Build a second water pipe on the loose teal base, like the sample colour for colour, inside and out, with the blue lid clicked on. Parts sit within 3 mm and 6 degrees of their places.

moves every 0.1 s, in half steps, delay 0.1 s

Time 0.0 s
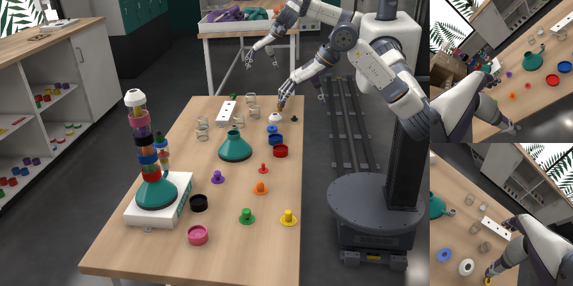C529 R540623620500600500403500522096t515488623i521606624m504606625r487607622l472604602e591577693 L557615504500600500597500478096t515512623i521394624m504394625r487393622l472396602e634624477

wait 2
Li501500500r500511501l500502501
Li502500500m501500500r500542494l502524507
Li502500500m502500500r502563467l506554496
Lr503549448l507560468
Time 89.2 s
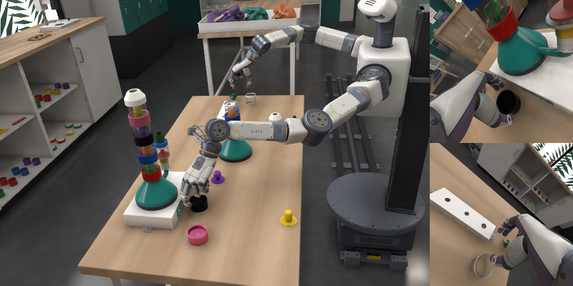C529 R518662672500600500401500517052t515513624i524580626m507580626r490540566l478539559e609616719 L471677479499600500568500573062t515490625i524413626m506412625r490460565l479461559e569643512

L500512500t500501500i500499500m500501500l500500501
L500512500t500495500i500501500m500503500r500500499
L500512500t500498500i500503500m500503500r499500500
L500512500t500496500r500500499
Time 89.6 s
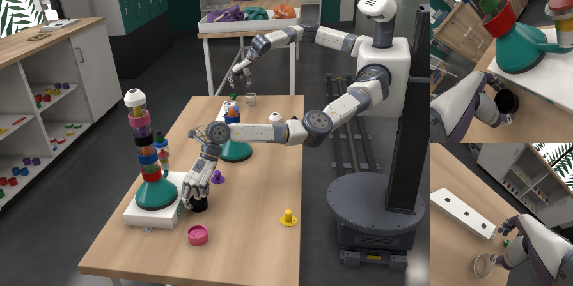C529 R518662672500600500401500517052t515513624i524580626m507580626r490540566l478539559e609616719 L471680479500600500568500573060t515489624i524414625m506415625r490460566l479461560e569644512

L500512500t500501500r500500501
L500510500m500501500
hold
hold
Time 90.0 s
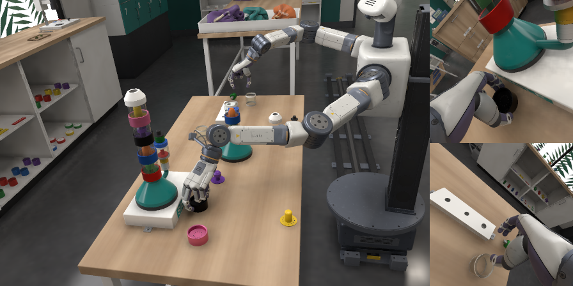C529 R518662672500600500401500517052t515513624i524580626m507580626r490540566l478539559e609616719 L471682479500600500568500573059t515490624i524416625m506416625r490460566l479461560e569645512

Lt500499500i500501500m500501500
Lt500495500i500505500m500505500
Lm500505500
Lt500496500i500505500m500501500
Lt500497500i500501500m500501500r500500499
Lt500492499i499502499m500503499r500500498l500500498
Lt501488499i499504500m500506499r500500497l501500497
Li499505500r500500497
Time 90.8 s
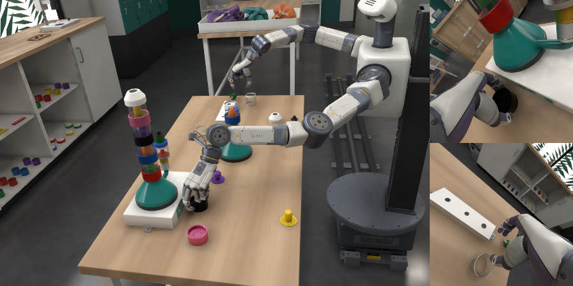C529 R518662672500600500401500517052t515513624i524580626m507580626r490540566l478539559e609616719 L471682479500600500568500573053t515487624i524419625m506418625r490460565l478461559e569645512

Lt501488499i500507500m500507499r500500497l501499497
Lr500500497
Lt500488499r500500497l500500498
Lr500500497l500500498
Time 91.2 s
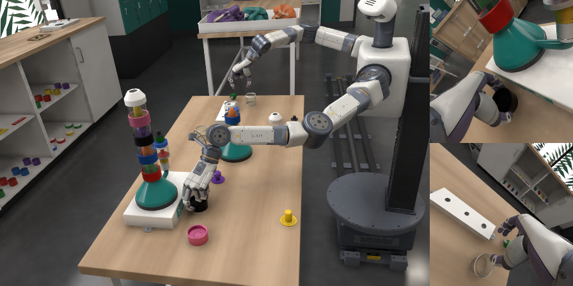C529 R518662672500600500401500517052t515513624i524580626m507580626r490540566l478539559e609616719 L471682479500600500568500573052t515487624i524419626m506419625r490460561l479460555e569645512

L500494500
L499472502r500499497l500499498
L502446505500502500500
L508420520500508500500
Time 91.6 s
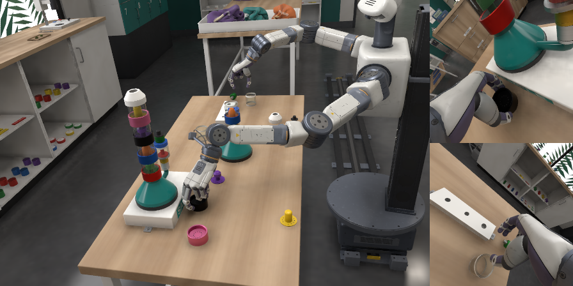C529 R518662672500600500401500517052t515513624i524580626m507580626r490540566l478539559e609616719 L471678479500600500568500573052t515487624i524420626m506419625r490460558l479460553e569643512

L514402534500514500500t501488499r500499499l500499499
L520398550500518500500
L522404563500520500500
L528412573500522500500r499499499
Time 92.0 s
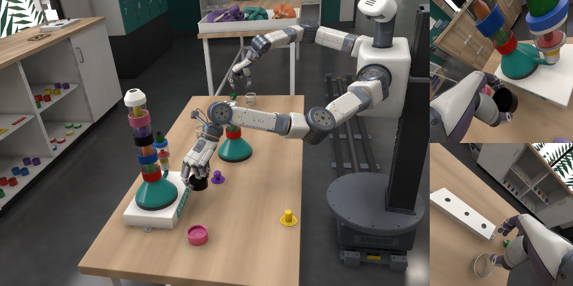C529 R518662672500600500401500517052t515513624i524580626m507580626r490540566l478539559e609616719 L474659487499600500575501566052t515487625i524420626m506419625r490459557l478458551e571639509

L531418581501522498500
L533422586501524498500
L536428590501524498500e502484496
L538434593501524498500e502484496
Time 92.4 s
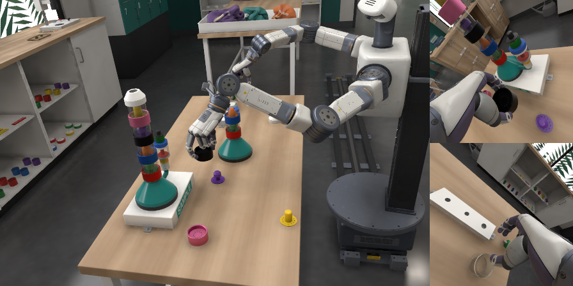C529 R518662672500600500401500517052t515513624i524580626m507580626r490540566l478539559e609616719 L480643503499600499584501553052t515487625i524420626m506419625r490458556l478458551e572636507

L539438596501524498500
L539444600503524499500
L540448603503524499500
L543454602501524498500
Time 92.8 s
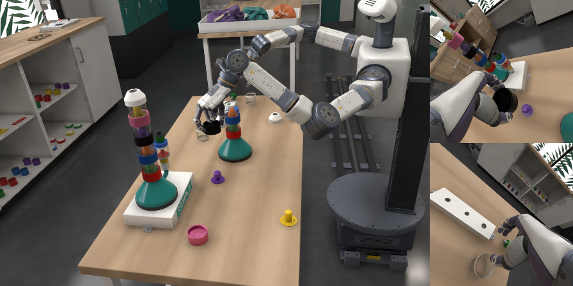C529 R518662672500600500401500517052t515513624i524580626m507580626r490540566l478539559e609616719 L488631522499600500592501539052t515487625i524420626m506419625r490458556l478458551e571634508

L544458603501524498500
L545464606501524498500
L545470606500522500500e487484518
L543482598501516498500e492476512
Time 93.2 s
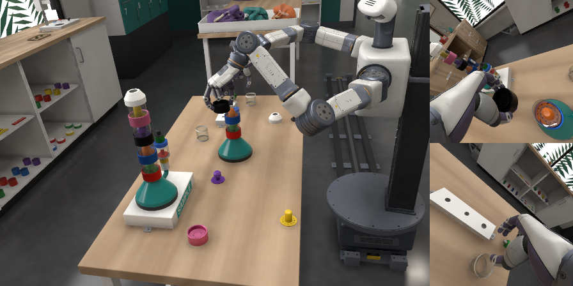C529 R518662672500600500401500517052t515513624i524580626m507580626r490540566l478539559e609616719 L497623542500600500597501524052t515487625i524420626m506419625r490458556l478458551e568632512

L537496581501512498500e497478505
L522516554e504490496
L508528524e507508490
L502520505
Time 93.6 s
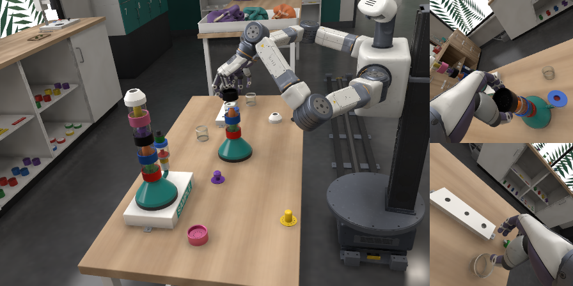C529 R518662672500600500401500517052t515513624i524580626m507580626r490540566l478539559e609616719 L504623556500600499599501517052t515487625i524420626m506419625r490458556l478458551e568630512

L500508500
L500500500
hold
hold
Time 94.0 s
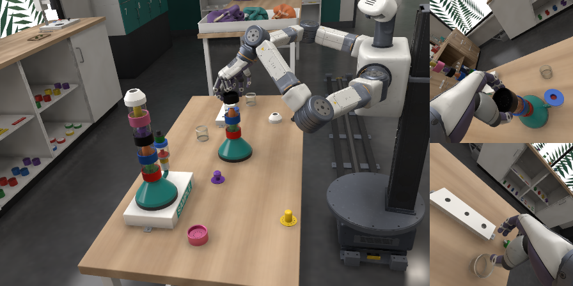C529 R518662672500600500401500517052t515513624i524580626m507580626r490540566l478539559e609616719 L504625557500600500599500517052t515487625i524420626m506419625r490458556l478458551e568631512

L498502499
L498506499502500501500
L498508499
L500510500
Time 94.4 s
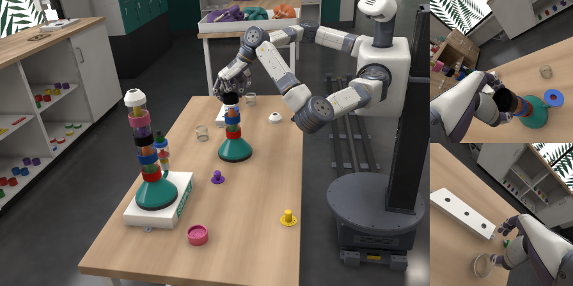C529 R518662672500600500401500517052t515513624i524580626m507580626r490540566l478539559e609616719 L503627556500600501599500517052t515487625i524420626m506419625r490458556l478458551e569631511

L500510500
L500512500
L500512500
L500512500t502488499i499506499r500499500
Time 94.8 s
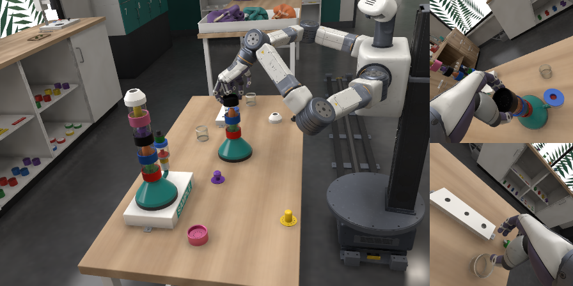C529 R518662672500600500401500517052t515513624i524580626m507580626r490540566l478539559e609616719 L503629556500600500599500517052t515487625i524420626m506419625r490458556l478458551e569632510

L500510500t502491499i499504499m500505499
L500508500t500497500i500501500m500501500
Lt499501500i500499500m500499500r500501500
Lt499503500i500497500m500497500
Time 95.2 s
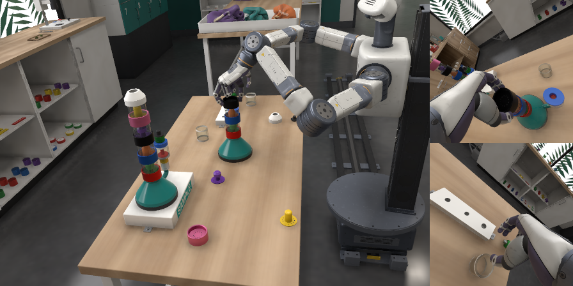C529 R518662672500600500401500517052t515513624i524580626m507580626r490540566l478539559e609616719 L503630556500600501599500517055t516488625i524419625m506418626r490457556l478458551e570633510

Lt499504500i500496500m500495500
hold
Lm500498500r500501502l500501501
Lr500501506l501503503
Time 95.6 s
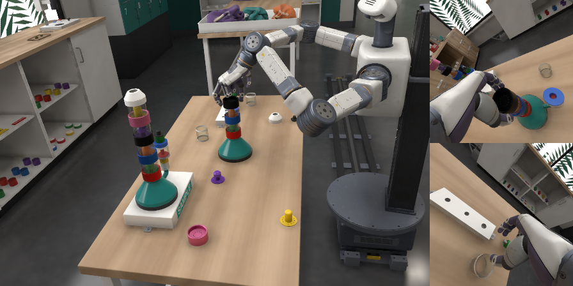C529 R518662672500600500401500517052t515513624i524580626m507580626r490540566l478539559e609616719 L503630556500600501599500517062t515492625i524415625m506414626r490459557l478459552e570633510

Lm500501500r500501506l501502505
Lr500500503
Lr500500502l500500502
Lr500500502l500500502
hold
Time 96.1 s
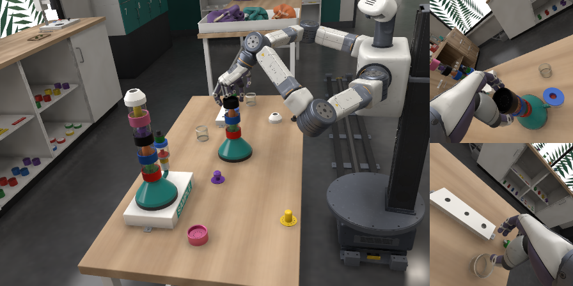C529 R518662672500600500401500517052t515513624i524580626m507580626r490540566l478539559e609616719 L503630556500600501599500517062t515492625i524415625m506415626r490460564l478461557e570633510

Lr500500502l500500502
L500488500r500500502
L500466500l501500502
L500456487t500490500i500505500m500505500
L503462463
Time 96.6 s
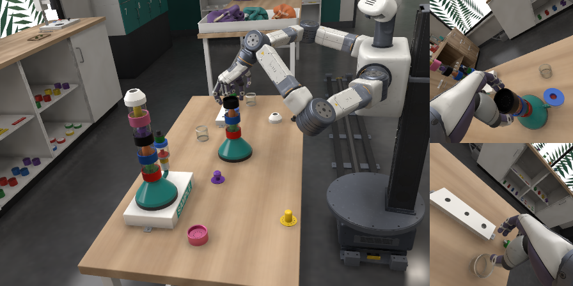C529 R518662672500600500401500517052t515513624i524580626m507580626r490540566l478539559e609616719 L503626556500600501599500517062t515492625i524415625m506415626r490460566l479461559e568631511

L499486435500502500500t500496500i500505500m500505500
L491508411500504500500t500497500i500505500m500505500
L484532402500504500500t500501500i500502500m500502500
L478548406500504500500t500496499i499502500m500502499r500500499l500500499
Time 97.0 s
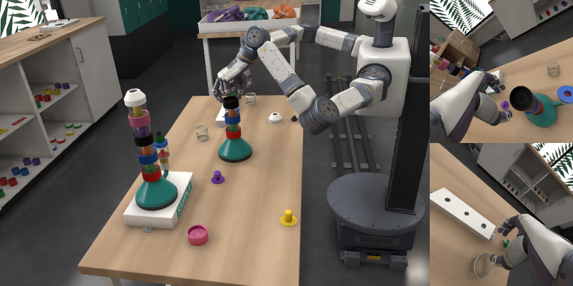C529 R518662672500600500401500517052t515513624i524580626m507580626r490540566l478539559e609616719 L502625542500600501599500515047t515484625i524422625m506422626r490460566l479461560e575632504

L472564414500506500500t500500499i500501500m500501500r500501500
L467574423500506500500t500496500i500503500m500503500r500500499
L464582433499506502500t500501500i500501500m500499500r500500501
L464586442499506502500t500496500i500502500m500502500r500499500
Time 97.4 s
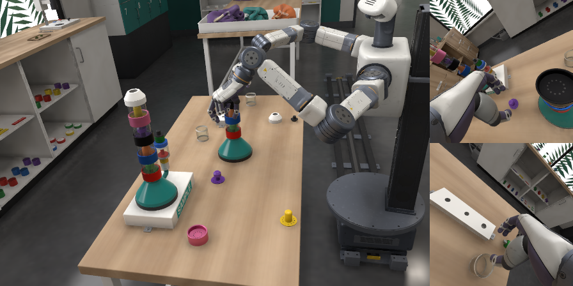C529 R518662672500600500401500517052t515513624i524580626m507580626r490540566l478539559e609616719 L496638526500600501599499511042t515481624i524424626m506424625r490460565l479461559e583635497

L464592451499506502500t500501500i500501500m500501500r500500501l500500501
L466596461500508500500
L470598471500508500500
L475596478500506500500
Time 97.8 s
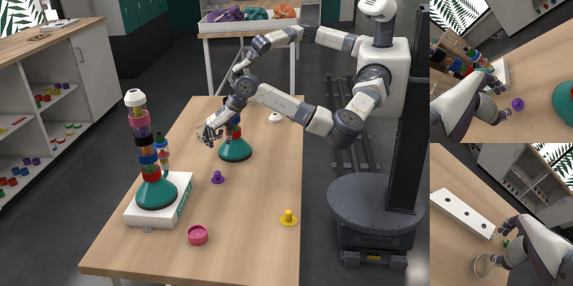C529 R518662672500600500401500517052t515513624i524580626m507580626r490540566l478539559e609616719 L489656516500600500600500506041t515481624i524425625m506425625r490460566l479461560e587638494

L482582487499504502500
L492564494
L498542499
L500520500
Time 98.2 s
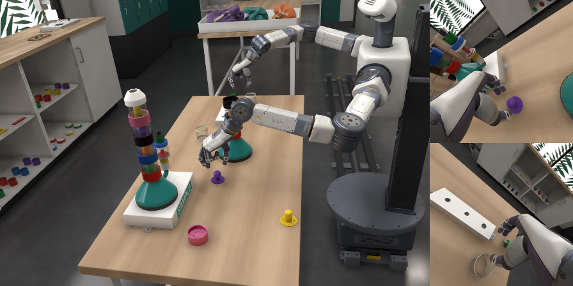C529 R518662672500600500401500517052t515513624i524580626m507580626r490540566l478539559e609616719 L486672514500600500600500503042t515482624i524425625m506425625r490460566l479461560e589639493

hold
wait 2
L500502500t500497500i500502500m500501500r500500499l500500499
L500504500501500498500t501493499i500504499m500504499r500500497l500500498
L502508501t500498500i500501500m500501500r500500499l501500500
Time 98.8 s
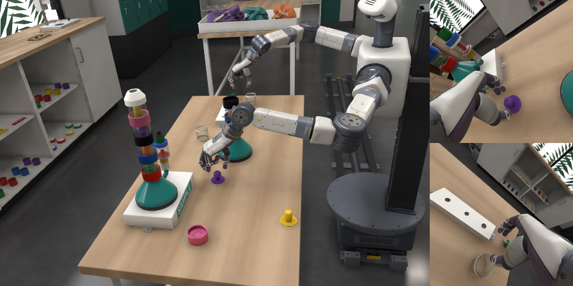C529 R518662672500600500401500517052t515513624i524580626m507580626r490540566l478539559e609616719 L486674514500600500600500504039t515480624i524426625m506425625r490460566l478461559e589639493

L502510501t500495500i500503500m500503500l501500499
L500512500t500500501i500500501m501500500r500500501l500500501
L500514500t500495499i500503499m500503499r500500499l500500499
L500514500t499500500i500501500m500501500r500500501l500500501
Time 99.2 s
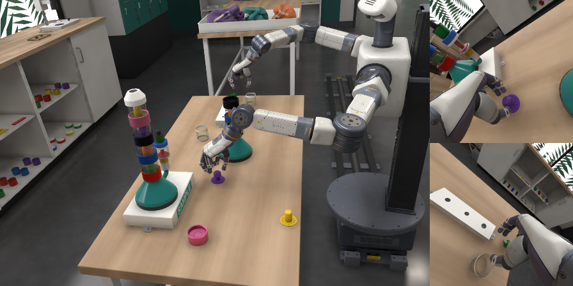C529 R518662672500600500401500517052t515513624i524580626m507580626r490540566l478539559e609616719 L486676514500600500600500504033t515476624i524428626m507428625r490460565l479461559e589640493

L500512500t500501500m500501501
L500510500t500501501i500501501m500502501
L500512500t500497500i500502500m500501500
L500512500t500499500m500501500
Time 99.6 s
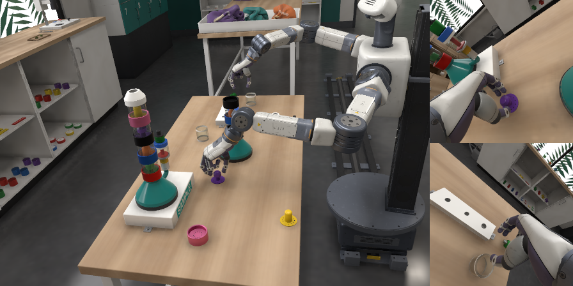C529 R518662672500600500401500517052t515513624i524580626m507580626r490540566l478539559e609616719 L486678514501600500600499504031t515476624i524430626m506430625r490460566l479461560e590640493

L500510500m500501500
hold
hold
Lt500498500i500502500m500503500
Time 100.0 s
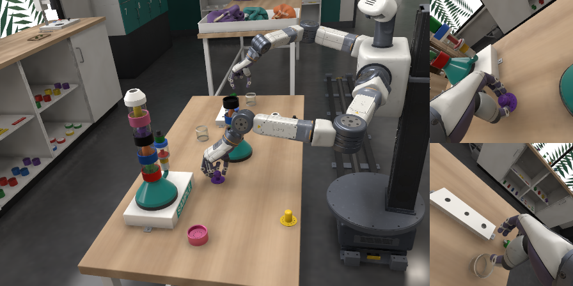C529 R518662672500600500401500517052t515513624i524580626m507580626r490540566l478539559e609616719 L486680514500600500600500504028t515475624i524432625m506431625r490460566l479461560e590640493

Lt500496500i500505500m500505500
Lt500496500i500505500m500505500
Lt500496500i500505500m500505500
Lt500501500i500505500m500500499
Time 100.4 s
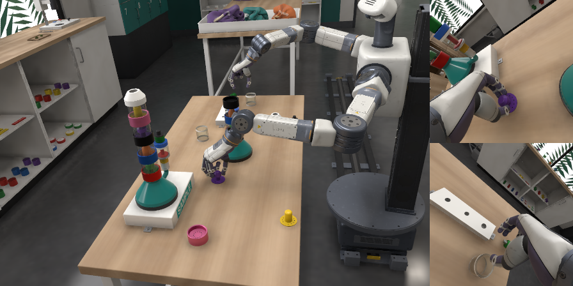C529 R518662672500600500401500517052t515513624i524580626m507580626r490540566l478539559e609616719 L486680514500600500600500504022t515473625i524436626m506435626r490460566l479461560e590640493

Lt500497499i500501499m500502499
Lt501492498i499502499m500504498r500500499l500500499
Lt501488498i499502499m500505499r500500497l501500497
Lt501491498i499503499
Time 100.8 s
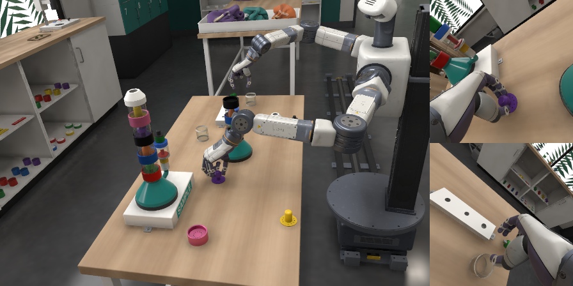C529 R518662672500600500401500517052t515513624i524580626m507580626r490540566l478539559e609616719 L486680514500600500600500504021t515472624i524437625m506436625r490460565l479461558e590640493

Li499504499r500500497l501500497
Lm500505498r500500497l500500497
Lt500491498r500500497
Li500504499r500500497l500499498
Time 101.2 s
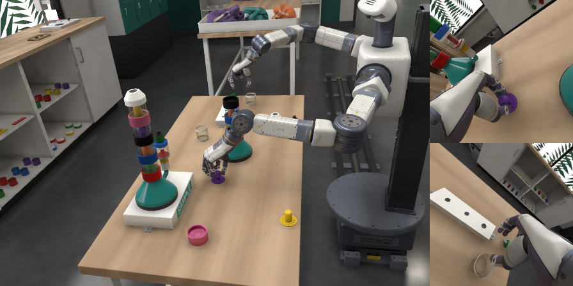C529 R518662672500600500401500517052t515513624i524580626m507580626r490540566l478539559e609616719 L486680514500600500600500504021t515472624i523437625m507436625r490460561l479461555e590640493

Lr500499497l500499498
L500492500m499505498l500499498
L500472500t500490498i499504499r500499498l500499498
L500446500m500506498
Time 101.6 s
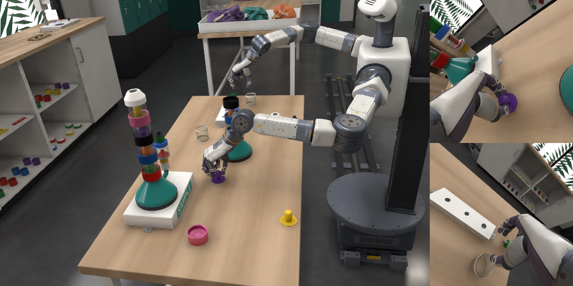C529 R518662672500600500401500517052t515513624i524580626m507580626r490540566l478539559e609616719 L486678514501600500600499504020t515472624i524437625m506436625r490459558l479460552e590640493

L499422502t501490497r499499499l500499499e488488505
L499404506r499499499l500499499e479486512
L500396513500498500500t501489497i499505499
L501392521t500489497r500499499
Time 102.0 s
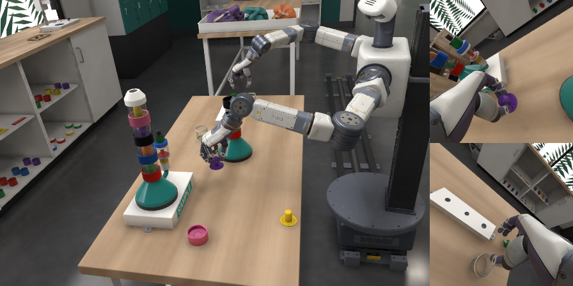C529 R518662672500600500401500517052t515513624i524580626m507580626r490540566l478539559e609616719 L486660515500600500600500504020t515471624i524437625m507436625r490458556l478458551e586638495

L503392526
L505396534r500499499
L507400544
L512406553
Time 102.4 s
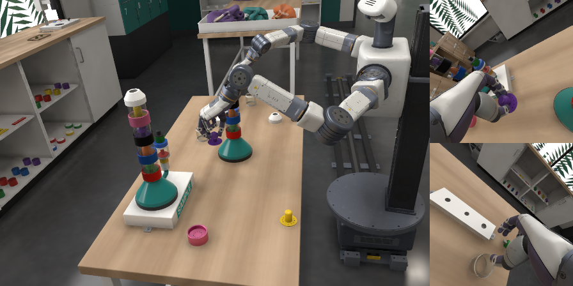C529 R518662672500600500401500517052t515513624i524580626m507580626r490540566l478539559e609616719 L487639522500600501600500504020t515471624i523437626m507436625r490457556l478458551e578635502

L516412562
L523420570
L530428578e473468531
L536440583
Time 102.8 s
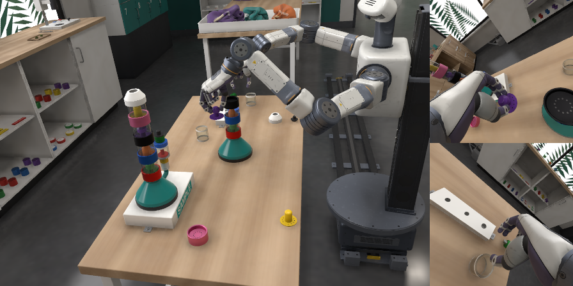C529 R518662672500600500401500517052t515513624i524580626m507580626r490540566l478539559e609616719 L492622535500600501600500505020t515471624i523437626m507436625r490457556l478458551e571629509

L541454588
L545468588500502500500
L545484579
L537502559e498494504
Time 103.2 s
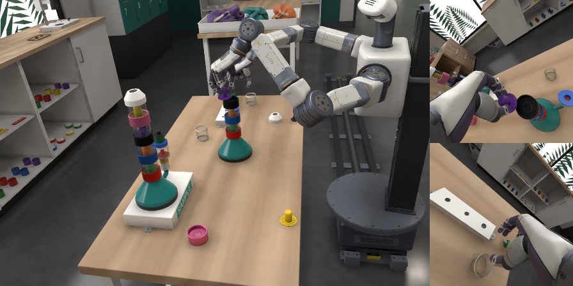C529 R518662672500600500401500517052t515513624i524580626m507580626r490540566l478539559e609616719 L501615552499600500600501504020t515471624i523437626m507436625r490457556l478458551e567626514

L523522534e511496488
L510528512
L504520502
hold
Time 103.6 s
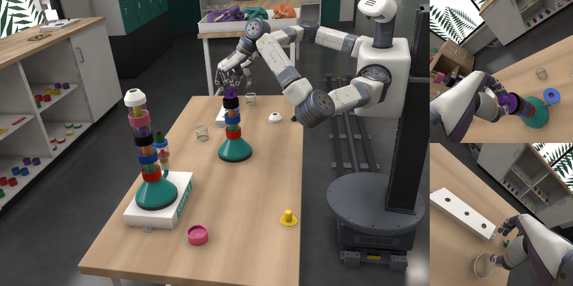C529 R518662672500600500401500517052t515513624i524580626m507580626r490540566l478539559e609617719 L504619557500600500600500504020t515471624i523437626m507436625r490457556l478458551e569627512

hold
hold
L498502499i500505498m499507497
L496506498
L496510498
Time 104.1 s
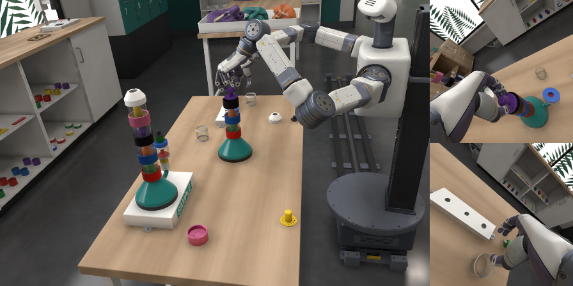C529 R518662672500600500401500517052t515513624i524580626m507580626r490540566l478539559e609616719 L504620557500600500600500504020t515472624i524437625m506436625r490457556l478458551e569627511

L498512499
L500512500
L500512500
L500512500
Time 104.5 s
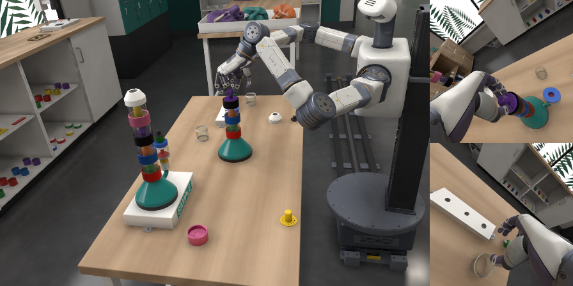C529 R518662672500600500401500517052t515513624i524580626m507580626r490540566l478539559e609616719 L504622557500600500600500504020t515472624i524438625m506436625r490457556l478458551e570628510

L500512500
L500510500t501494499i499502500m500504499
Lt500499500i500501500m500501500
Lt500502500i500498500m500498500
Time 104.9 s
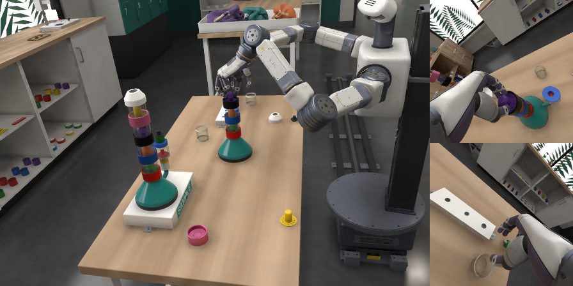C529 R518662672500600500401500517052t515513624i524580626m507580626r490540566l478539559e609616719 L503624557500600500600500504021t515472624i524437625m506436625r490457556l478458551e570629510

Lt500504500i500496500m500496500
Lt500504500i500495500m500495500
Li500495500r500500501l500500501
Lt500501500r500501504l500502504
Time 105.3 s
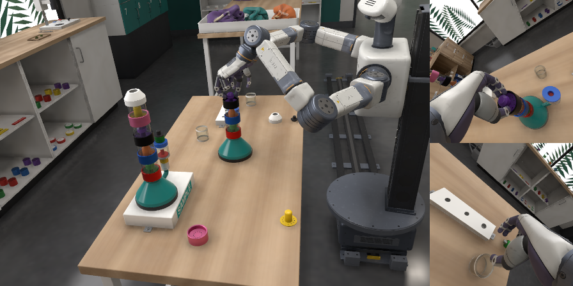C529 R518662672500600500401500517052t515513624i524580626m507580626r490540566l478539559e609616719 L503624556500600500600500504030t515477625i524432625m506431625r490457556l478458551e570629510

Lr500503505l500501503
Lr500502506l501502505
Lr500500504l501500503
Lr500500504l500500503
